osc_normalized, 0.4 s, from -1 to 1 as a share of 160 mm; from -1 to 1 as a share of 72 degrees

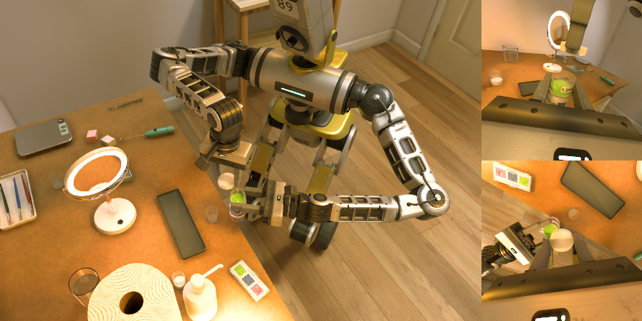R 455 -26 937, 0 -1 -100, 14 -99 1, 44. L 452 1 866, 34 -94 0, -94 -34 0, 40. Base. Camera 992 304 1706, -59 -32 -75, -48 88 0

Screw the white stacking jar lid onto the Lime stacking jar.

[-0.018, 0.159, -0.112, 0.005, 0.002, 0.148, 0.39, 0.000, 0.000, 0.000, 0.000, 0.000, 0.000, 0.46, 0.000, 0.000, 0.000]
